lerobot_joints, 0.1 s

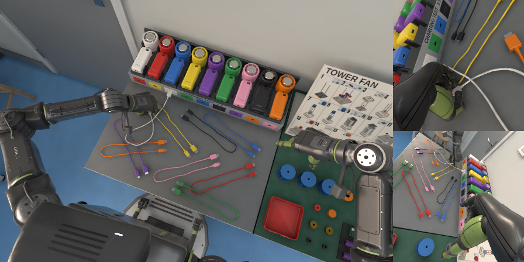R joints 115 74 -99 91 128 -83 -54, 429 -349 220, 0 1 -100, 29 96 1, 72, tips 15 -12 123, 15 106 124, 6 44 75, -10 40 66, -21 39 60. L joints 66 56 -78 112 62 -55 7, 473 180 -3, 7 15 -99, -65 76 6, 0, tips 18 -38 104, 18 -63 105, 6 -43 72, -10 -40 63, -21 -39 57. Torso joints 336. Base. Camera 167 -133 951, 30 10 -95, 35 -94 1
{"right_j1.pos": 115.5, "right_j2.pos": 74.1, "right_j3.pos": -99.2, "right_j4.pos": 91.3, "right_j5.pos": 127.6, "right_j6.pos": -83.0, "right_j7.pos": -53.6, "right_grip.pos": 75, "right_thumb_x.pos": 15.1, "right_thumb_y.pos": -12.3, "right_thumb_z.pos": 123.0, "right_index_x.pos": 15.4, "right_index_y.pos": 105.5, "right_index_z.pos": 123.8, "right_middle_x.pos": 6.0, "right_middle_y.pos": 43.7, "right_middle_z.pos": 74.6, "right_ring_x.pos": -9.7, "right_ring_y.pos": 40.2, "right_ring_z.pos": 66.3, "right_little_x.pos": -21.1, "right_little_y.pos": 38.9, "right_little_z.pos": 60.0, "left_j1.pos": 65.8, "left_j2.pos": 55.9, "left_j3.pos": -78.3, "left_j4.pos": 112.1, "left_j5.pos": 61.9, "left_j6.pos": -54.7, "left_j7.pos": 7.1, "left_grip.pos": 0, "left_thumb_x.pos": 18.1, "left_thumb_y.pos": -38.3, "left_thumb_z.pos": 104.4, "left_index_x.pos": 18.3, "left_index_y.pos": -63.4, "left_index_z.pos": 104.8, "left_middle_x.pos": 6.3, "left_middle_y.pos": -43.5, "left_middle_z.pos": 71.8, "left_ring_x.pos": -9.8, "left_ring_y.pos": -40.2, "left_ring_z.pos": 63.4, "left_little_x.pos": -21.2, "left_little_y.pos": -39.2, "left_little_z.pos": 57.1, "t1.pos": 336.3, "forward.pos": 0.0, "left.pos": 0.0, "turn_left.pos": 0.0}

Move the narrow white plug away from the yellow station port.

{"right_j1.pos": 115.5, "right_j2.pos": 74.1, "right_j3.pos": -99.2, "right_j4.pos": 91.3, "right_j5.pos": 127.6, "right_j6.pos": -83.0, "right_j7.pos": -53.5, "right_grip.pos": 75, "right_thumb_x.pos": 14.9, "right_thumb_y.pos": -12.0, "right_thumb_z.pos": 123.1, "right_index_x.pos": 15.6, "right_index_y.pos": 105.6, "right_index_z.pos": 124.2, "right_middle_x.pos": 6.0, "right_middle_y.pos": 43.7, "right_middle_z.pos": 74.5, "right_ring_x.pos": -9.8, "right_ring_y.pos": 40.2, "right_ring_z.pos": 66.2, "right_little_x.pos": -20.9, "right_little_y.pos": 38.9, "right_little_z.pos": 60.0, "left_j1.pos": 66.1, "left_j2.pos": 56.1, "left_j3.pos": -78.4, "left_j4.pos": 112.3, "left_j5.pos": 62.4, "left_j6.pos": -55.5, "left_j7.pos": 7.0, "left_grip.pos": 0, "left_thumb_x.pos": 18.5, "left_thumb_y.pos": -42.8, "left_thumb_z.pos": 101.8, "left_index_x.pos": 18.9, "left_index_y.pos": -58.4, "left_index_z.pos": 104.1, "left_middle_x.pos": 6.3, "left_middle_y.pos": -43.5, "left_middle_z.pos": 68.8, "left_ring_x.pos": -9.8, "left_ring_y.pos": -40.2, "left_ring_z.pos": 60.4, "left_little_x.pos": -20.1, "left_little_y.pos": -39.2, "left_little_z.pos": 55.0, "t1.pos": 336.1, "forward.pos": 0.1, "left.pos": 0.0, "turn_left.pos": 0.0}
